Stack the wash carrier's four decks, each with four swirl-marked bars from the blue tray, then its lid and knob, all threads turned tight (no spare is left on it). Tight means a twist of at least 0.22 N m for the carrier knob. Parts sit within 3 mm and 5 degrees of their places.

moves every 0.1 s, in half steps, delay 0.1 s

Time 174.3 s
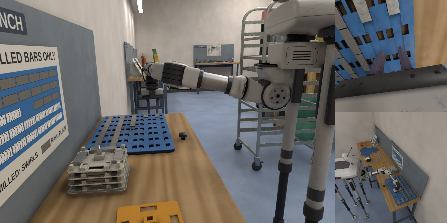C514 R480579563500600498600500509032e507518475

R512518602
R510518589
R506520568
R504520545
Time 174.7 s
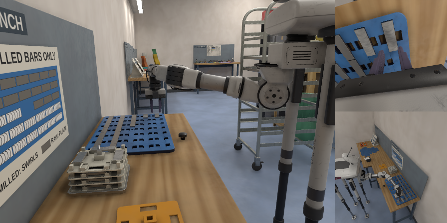C514 R483583583500600498600501509032e511523496

R502512523
R501504508
hold
hold
R500510500
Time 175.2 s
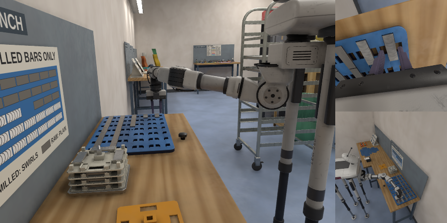C514 R483585588499600499600501509032e513525503

R500520502
R498526502
R498524500
R500516500
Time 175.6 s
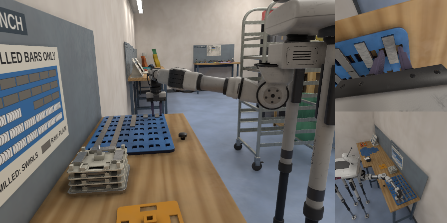C514 R483588588499600499600501509032e513526503

hold
hold
hold
R500500500500498498484
hold
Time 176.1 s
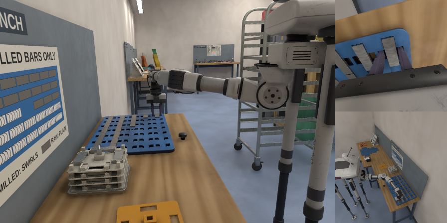C514 R483590588499600499600501509032e513527503

R500500500500500500500
hold
hold
hold
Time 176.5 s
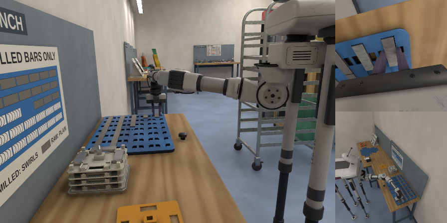C514 R483590588499600499600501509024e513527503

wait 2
R500486500
R499472496
R496462477500494500500
R493460452500486500500
R486460422500480500500
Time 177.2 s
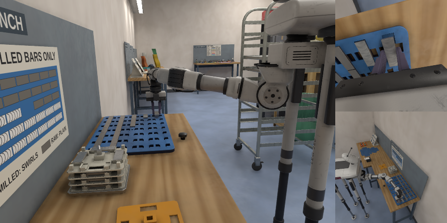C514 R483586586499600499599501511024e512525501

R483460403500476500500
R483464395500474500500
R481466393500474498500
R481470393500476498500
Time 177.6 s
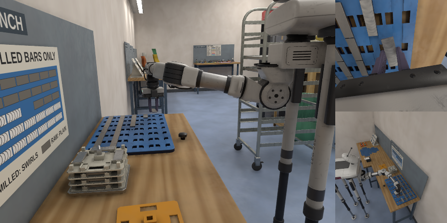C514 R479578568499600499596501527024e508518482

R481472393498476500500
R481474391498474500500
R481474391498474500500
R481474391500474500500
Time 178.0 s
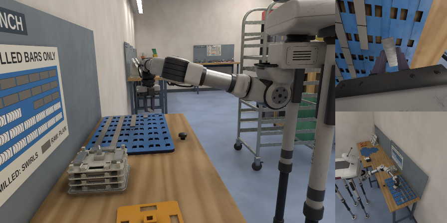C514 R475572545499600499590501544024e509513462

R481476393500476500500
R481476391500476498500
R481478391498474498500
R481480391498474500500
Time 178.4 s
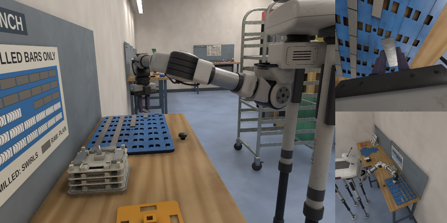C514 R471567523499600499580501559024e513509443

R481480391498474500500
R481482391500474500500
R481482391500476500500
R481484391500476500500
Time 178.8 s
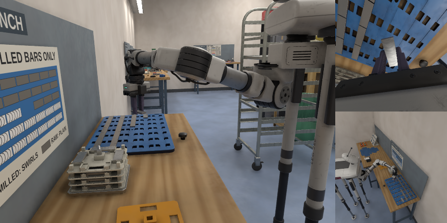C514 R467563500500600499568501574024e521507427

R481484391498476500500
R481484391498474500500
R481486391500474500500
R482488389500474500500
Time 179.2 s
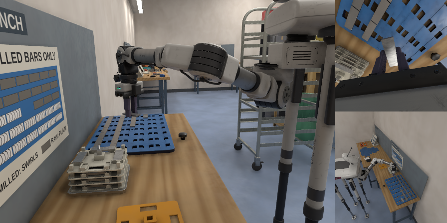C514 R463559477500600499553501585024e529505416

R482490389500476500500
R481490391498476500500
R479492391498474500500
R480496389500474500500
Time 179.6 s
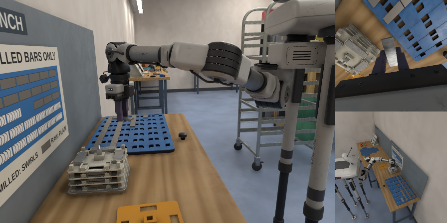C514 R459557454500600499537501593024e536505407

R482498389500474500500
R482502389500476500500
R481506391500476500500
R479514391500474500500
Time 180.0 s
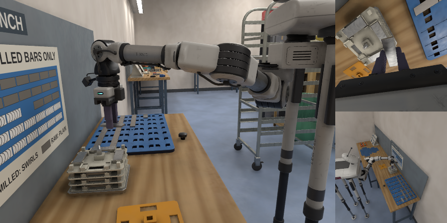C514 R455556430501600499519501598024e540506403

R481520393498474500500
R485532404498476500500
R486540422498480500500
R491544450500484500500
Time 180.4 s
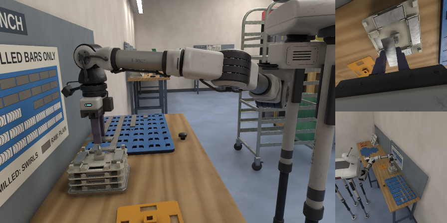C514 R451560408501600499501501600024e540510401

R494540475500488502500
R498526491
hold
hold
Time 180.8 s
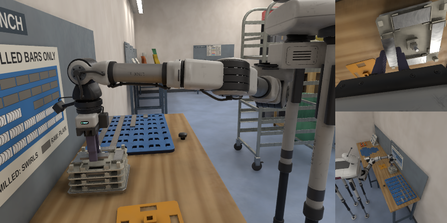C514 R450568401501600499492501600024e540515400

hold
R500510498
R500522498
R500526498
